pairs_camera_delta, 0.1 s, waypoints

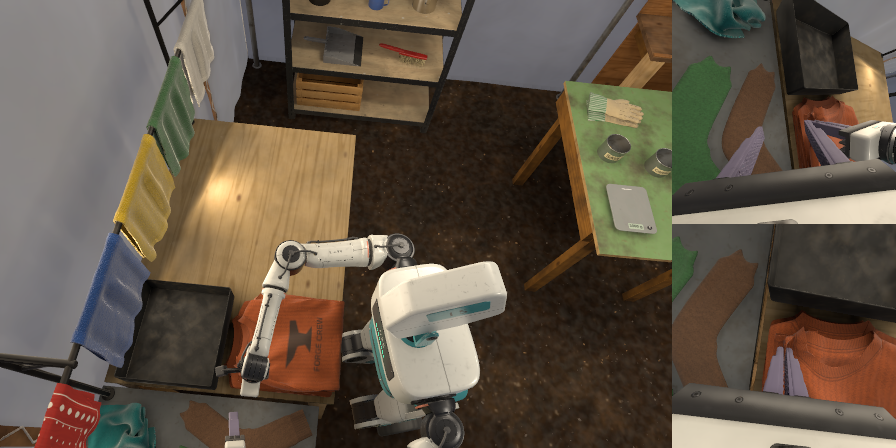R -263 464 1367, -23 39 89, 8 -91 42, 4. L -284 568 1233, -24 -16 96, 9 -99 -14, 75. Base. Camera 2304, 6 -45 -89

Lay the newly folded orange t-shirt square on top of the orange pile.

R: position x=+0 y=-1 z=+0 rotation rx=+0.4 ry=+0.7 rz=+0.4 grip=-3 | L: position x=+0 y=+0 z=+1 rotation rx=+0.0 ry=-0.3 rz=-0.4 grip=+1 | base forward=+0 left=+0 turn_left=+0.0
